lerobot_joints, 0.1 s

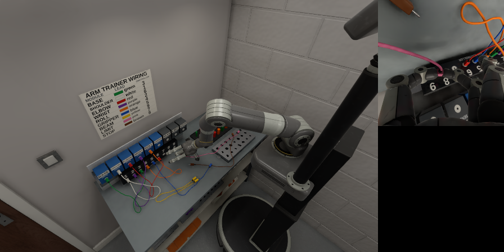R joints -52 66 -29 116 -5 -52 -3, 615 273 76, 60 35 -72, -7 92 39, 6, tips 0 -18 157, 30 95 176, 0 11 160, -30 94 176. Torso joints 965. Base. Camera -53 759 1084, 56 -49 -67, -68 -74 -2
{"j1.pos": -52.5, "j2.pos": 66.1, "j3.pos": -29.4, "j4.pos": 115.5, "j5.pos": -5.1, "j6.pos": -52.2, "j7.pos": -3.4, "grip.pos": 4, "thumb_x.pos": 0.0, "thumb_y.pos": -17.9, "thumb_z.pos": 156.9, "index_x.pos": 30.3, "index_y.pos": 95.0, "index_z.pos": 176.1, "middle_x.pos": 0.0, "middle_y.pos": 11.4, "middle_z.pos": 160.3, "ring_x.pos": -30.3, "ring_y.pos": 94.4, "ring_z.pos": 176.3, "t1.pos": 965.1, "forward.pos": 0.0, "left.pos": 0.0, "turn_left.pos": 0.0}

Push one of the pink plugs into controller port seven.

{"j1.pos": -54.3, "j2.pos": 68.1, "j3.pos": -29.1, "j4.pos": 109.5, "j5.pos": -2.1, "j6.pos": -47.6, "j7.pos": -3.5, "grip.pos": 0, "thumb_x.pos": 0.0, "thumb_y.pos": -0.2, "thumb_z.pos": 146.8, "index_x.pos": 30.3, "index_y.pos": 95.9, "index_z.pos": 176.0, "middle_x.pos": 0.0, "middle_y.pos": -17.6, "middle_z.pos": 139.3, "ring_x.pos": -30.3, "ring_y.pos": 93.9, "ring_z.pos": 176.6, "t1.pos": 964.3, "forward.pos": 0.2, "left.pos": 0.0, "turn_left.pos": 0.0}
